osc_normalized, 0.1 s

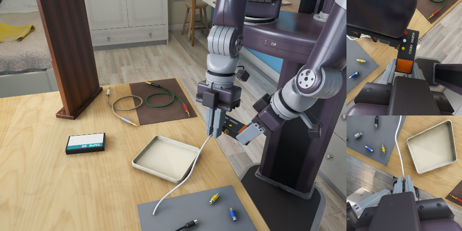R 432 -123 114, 16 5 -99, -6 -100 -6, 9. L 379 -54 103, -4 -55 -84, -100 5 2, 43. Camera 949 126 538, -67 -49 -56, -58 81 -1

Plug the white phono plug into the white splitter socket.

[-0.015, -0.003, -0.001, 0.017, 0.007, -0.010, 1.00, 0.000, 0.000, 0.000, 0.000, 0.000, 0.000, 0.29]
